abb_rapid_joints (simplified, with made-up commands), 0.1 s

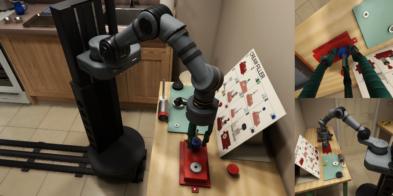R joints 19 -16 46 82 -16 60 -67, 648 -68 938, 1 0 -100, -74 67 -1, 50. Torso joints 797. Base. Camera 863 -567 1615, -51 55 -66, 75 66 -2
MoveAbsJ [18.6,-16.1,46.1,81.8,-16.1,60.3,-66.9], v10, fine, tool0;
g_MoveTo 49.9;
Set_torso [797.3];
Set_base [0.0,0.0,0.0];

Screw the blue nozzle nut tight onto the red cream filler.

MoveAbsJ [20.6,-18.7,46.4,81.0,-16.0,60.9,-88.1], v150, fine, tool0;
